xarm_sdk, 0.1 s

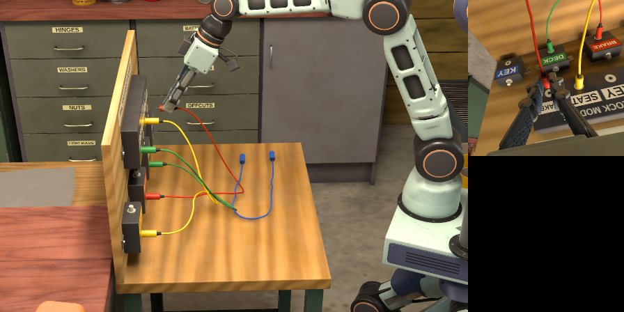R 654 103 231, 46 21 -86, -41 91 0, 13. Base. Camera -93 1516 1043, 33 -79 -52, -92 -38 0
arm.set_servo_cartesian([654.5, 102.6, 230.8, 179.9, 30.2, -156.0])
arm.set_gripper_position(82)
base.move(0.0, 0.0, 0.0)

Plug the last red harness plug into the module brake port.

arm.set_servo_cartesian([655.3, 104.0, 231.7, 180.2, 31.0, -155.7])
arm.set_gripper_position(0)
base.move(0.2, 0.1, 0.0)
